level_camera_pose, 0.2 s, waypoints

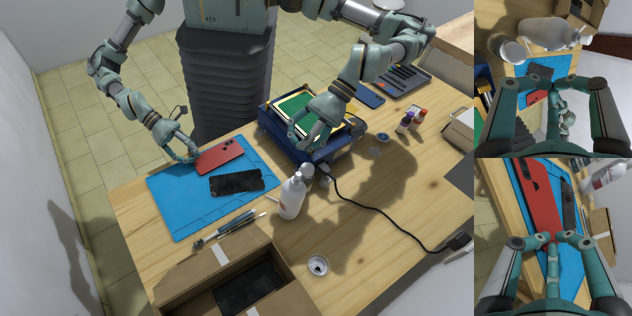R -148 701 526, 75 47 -46, -27 -42 -87, 10, tips 0 -13 147, 11 6 147, -12 7 147. L 139 546 431, -57 70 -43, -14 -60 -79, 5, tips 0 10 133, 9 -5 133, -9 -5 133. Camera 730, -1 81 59, 100 2 0
R463675382575547454473458413010t500500500i500500500m500500500 L535637358443570457486440421005t500500500i500500500m500500500

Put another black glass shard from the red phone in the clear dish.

R463676382575547454472459413018m488498503 L546637347439563452486432428000t500496498i495503496m505502497
